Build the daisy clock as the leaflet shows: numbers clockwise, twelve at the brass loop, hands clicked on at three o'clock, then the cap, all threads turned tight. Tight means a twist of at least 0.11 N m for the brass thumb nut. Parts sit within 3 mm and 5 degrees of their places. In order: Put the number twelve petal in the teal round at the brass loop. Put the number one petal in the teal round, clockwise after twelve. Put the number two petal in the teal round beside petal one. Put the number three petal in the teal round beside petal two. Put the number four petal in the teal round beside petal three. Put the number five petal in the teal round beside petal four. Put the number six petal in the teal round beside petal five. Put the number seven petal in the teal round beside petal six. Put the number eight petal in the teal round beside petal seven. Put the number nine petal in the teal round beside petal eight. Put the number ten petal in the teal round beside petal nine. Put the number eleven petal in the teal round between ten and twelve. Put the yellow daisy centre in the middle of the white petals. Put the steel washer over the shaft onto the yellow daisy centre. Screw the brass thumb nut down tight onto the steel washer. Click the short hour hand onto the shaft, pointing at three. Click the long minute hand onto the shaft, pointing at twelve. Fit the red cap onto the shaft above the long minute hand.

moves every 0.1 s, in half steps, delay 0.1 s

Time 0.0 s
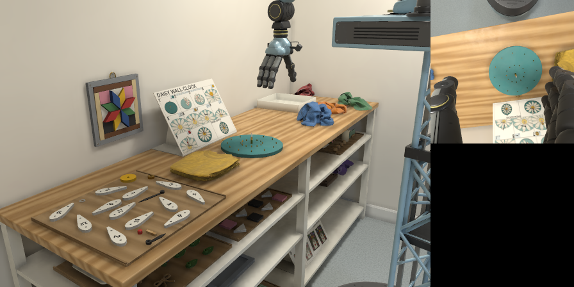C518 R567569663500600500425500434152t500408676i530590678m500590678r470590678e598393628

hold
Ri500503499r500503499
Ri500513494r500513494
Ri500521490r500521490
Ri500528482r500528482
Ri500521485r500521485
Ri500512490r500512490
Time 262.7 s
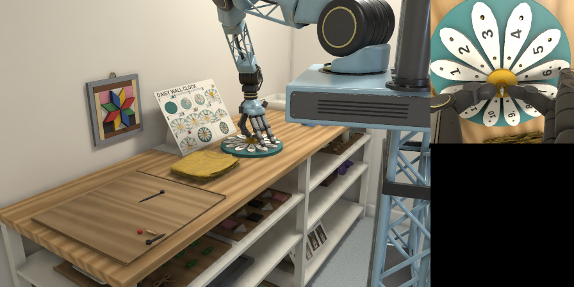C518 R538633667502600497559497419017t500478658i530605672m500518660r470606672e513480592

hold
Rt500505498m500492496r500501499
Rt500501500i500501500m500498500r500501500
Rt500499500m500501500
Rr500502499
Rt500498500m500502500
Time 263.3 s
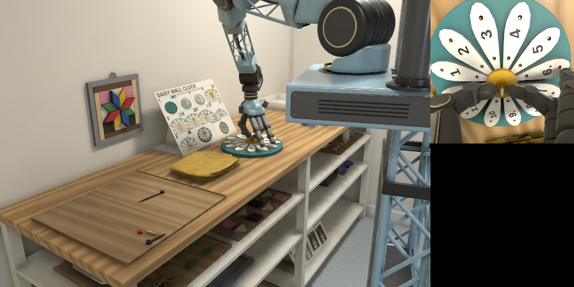C518 R537633667502600497559497419018t500478658i530605672m500519660r470605672e513480592

Rt500498500i500498501r500499501
Rt500497500i500498502m500504500r500499500
Rt500498500i500505497r500505497
Ri500513491m500502500r500507495
Ri500516488r500516488
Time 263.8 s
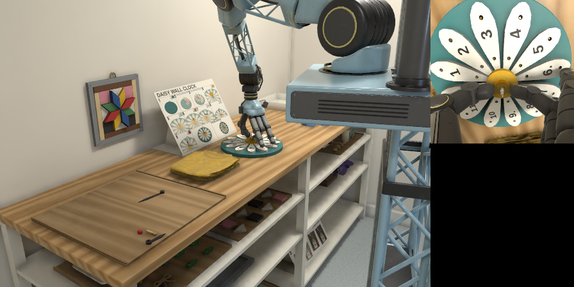C518 R538633667502600497559497419024t500475658i530606671m500522660r470604673e513480592

Ri500513490r500512491
Ri500510492r500510492
R500498498500486500500e509492504
R500498498500450500500i500503497r500506495
R502498500500418500500r500513489
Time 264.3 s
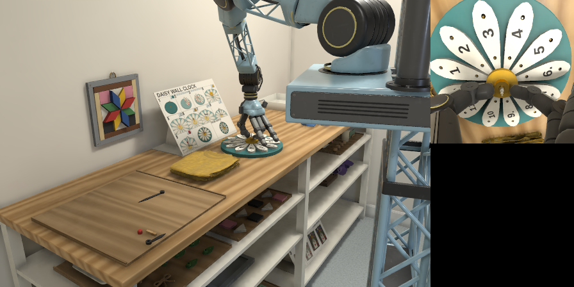C518 R537633667502600497565496424025t500475658i530623658m500523660r470613667e514480593

R502498502500404500500
R500498500500400500500i500504496
R500498500500398500500r500505496
R500498500500398500500r500504496
R500500500500398500500r500502498e553472520
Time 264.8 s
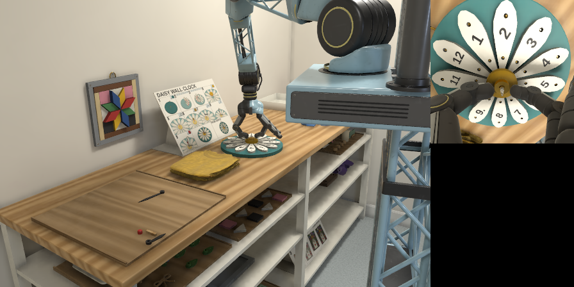C518 R538633667504600500600496501025t500475658i530622660m500523660r470623658e522473596

R498500500500398502500
R500498500500394502500
R500498500500392502500
R500498500500390500500
R500500500500390500500
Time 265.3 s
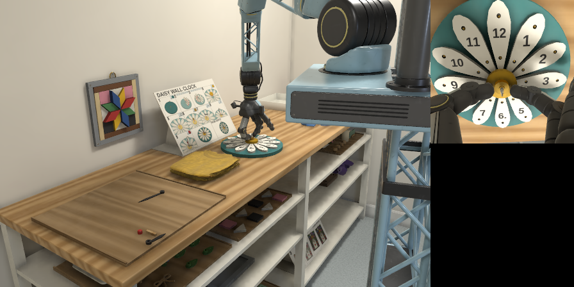C518 R537633668502600503548496588025t500475658i530622659m500523660r470625657e539466602

R500500500500390500500
R500498500500390502500
R500498498500390502500
R500500500500390502500
R500500500500390500500
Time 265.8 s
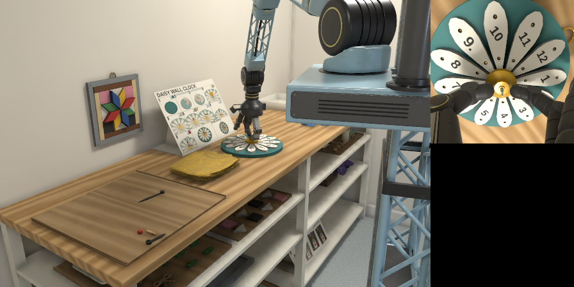C518 R537633667498600504461496592025t500475658i530622659m500523660r470625657e553464606

R500500500500390500500
R500500500500390500500
R502500500498390500500
R502500500500390500500
R500500498500390500500
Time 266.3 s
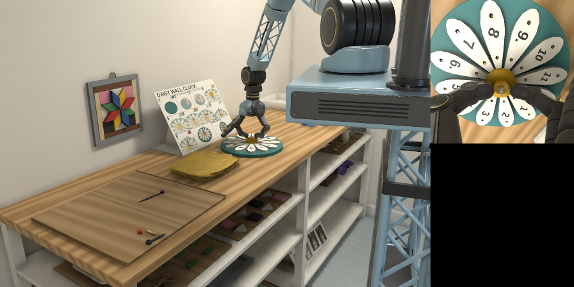C518 R537633667497600500401497516025t500475658i530622659m500523660r470625657e569467611

R500500498500390500500
R500500500500392500500
R502500500500396500500
R502500498498398500500
R500498500498412500500
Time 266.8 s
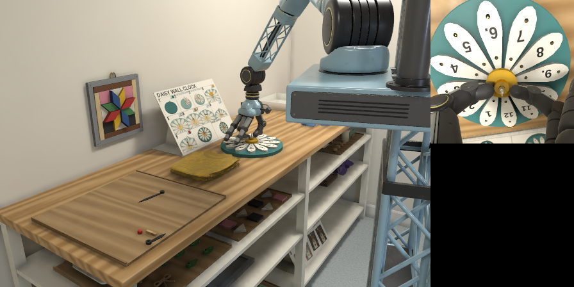C518 R537633667498600497431497427025t500475658i530622659m500523660r470625657e583472613

R500500500500448502500
hold
hold
hold
R500500500500500498500t500503500i500503497m500497500
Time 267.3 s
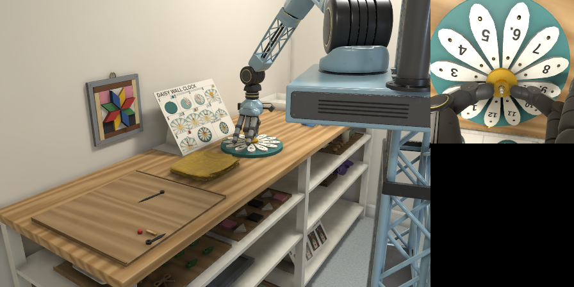C518 R537633667498600497458496409025t500475658i530622659m500523660r470625657e589475614

Rt500505500m500495500
Rt500505500m500495500
Rt500504500i500503497m500495500
R500500498t500500499m500498499
R500500498500508500500t500504497i500501499m500492495r500495504
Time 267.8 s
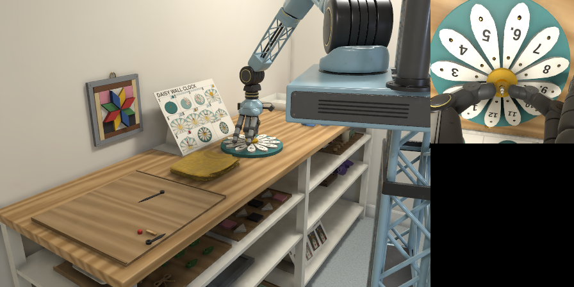C518 R537633667499600496458496409018t500478659i530621660m500519661r470625657e588475614

R500502498500540500500t500508495i500497502m500486492r500493506e491494498
R500500500500578500500t500510494i500494505m500483490r500493506
R500500500500600500500i500493505r500492506
R498500500500604500500t500511494i500495504m500482490r500492506
R498500498500606500500i500495503r500492506
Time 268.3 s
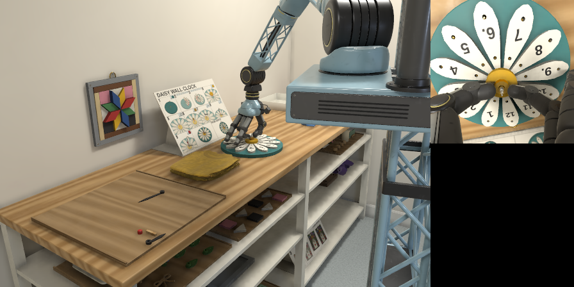C518 R537633667497600498416496445018t500477658i530613667m500519660r470616664e584472613

R498500498500608500500i500494504r500492505
R500500500500610500500r500492505
R500500500500610500500i500495503r500492505
R500500498500612500500i500496502r500492505
R500500498500614500500r500492504
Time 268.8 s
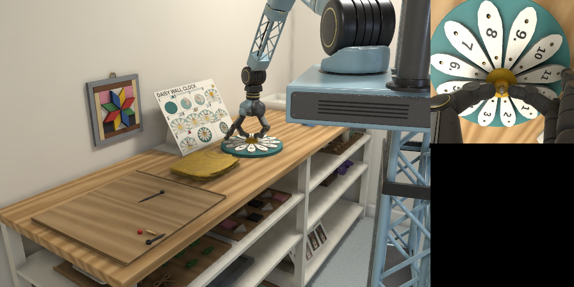C518 R537633667496600501408496539018t500477658i530605672m500519660r470605672e569467611

R500500498500614500500i500497502r500495502
R500502498500616498500i500496502r500497501
R500502498500616498500r500496501
R500502498500616498500i500499500
R500502498500616500500i500498501r500497501
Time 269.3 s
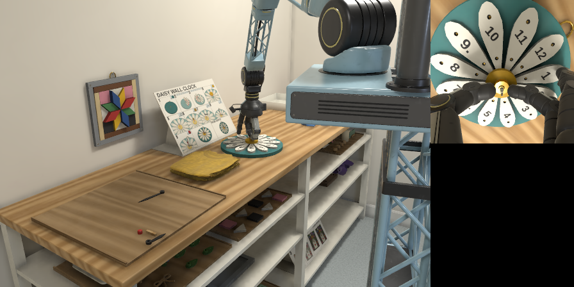C518 R537633668500600503498497600018t500478658i530600674m500519660r470595676e548465605

R500502498500616498500
R500502498500614498500
R500502498500612498500
R500502498502604500500
R500502498502580498500
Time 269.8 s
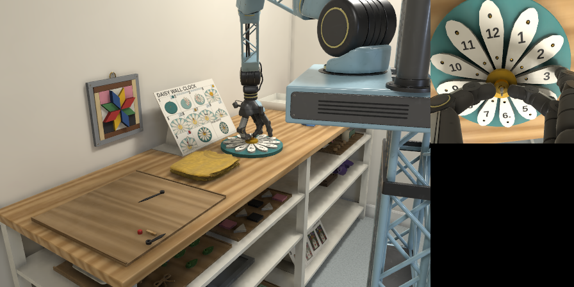C518 R538633667503600502579497561018t500478658i530598675m500519660r470594676e535468601

R500502498500560498500
R500502498500550500500
R500502498500548500500
R500502498500548500500
R500502498500548498500
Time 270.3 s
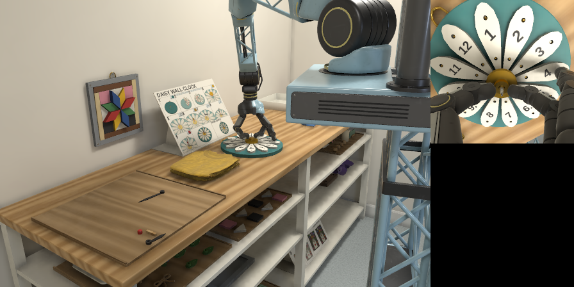C518 R538633667504600500600496508018t500478658i530598675m500519660r470594676e524472597

R500502498500550498500
R500502498500544500500
R500502498500526500500
hold
R500502500
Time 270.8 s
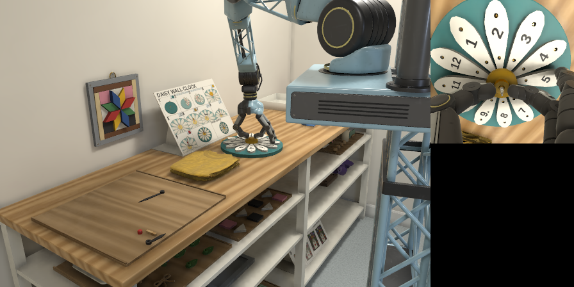C518 R538633667504600499598496479018t500478658i530598675m500519660r470594676e521474595

hold
Rt500507497m500488494
Rt500502499m500497499
Rt500499500m500501500
hold
Rt500498500m500501500
Rt500498500m500502500
Rt500498500i500502499m500503500r500502499
Ri500505497m500503500r500506498
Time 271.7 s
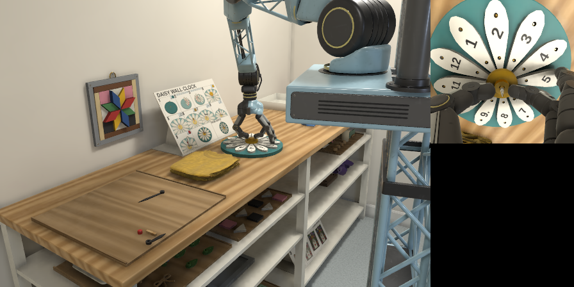C518 R538633667504600499598496479021t500476658i530598675m500520660r470594676e520475595

R500494500i500515491r500515492
R500480500i500519487r500517491
R499460496i500516489r500516490
R493432483500494500500i500513490r500515490
R482420461500488500500i500508493r500512490
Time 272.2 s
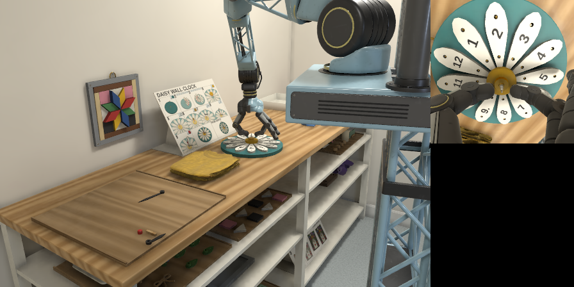C518 R538630667504600499598496479024t500475658i530615664m500523660r470611667e520471594

R464440420500478500500i500506495r500509493
R449472388498470500500t500501500e484424448
R442492373498464500500r500505496e482434449
R444498372500460498500r500503497e482444451
R444500371500456498500e482450451
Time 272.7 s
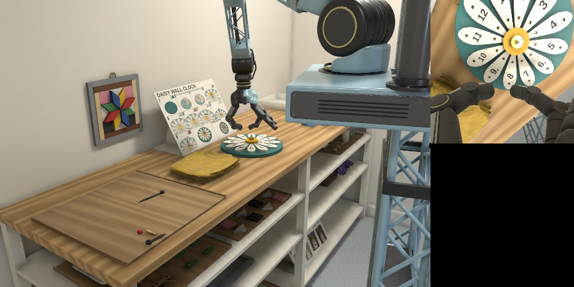C518 R528617646503600500600497500024t500476658i530625657m500523660r470623658e517452582

R442500371498454500500e484456452
R444500373498452500500m500499500e487460454
R444500373498450500500e485466456
R444498373498448500500e483468456
R444500373498446500500e479474455
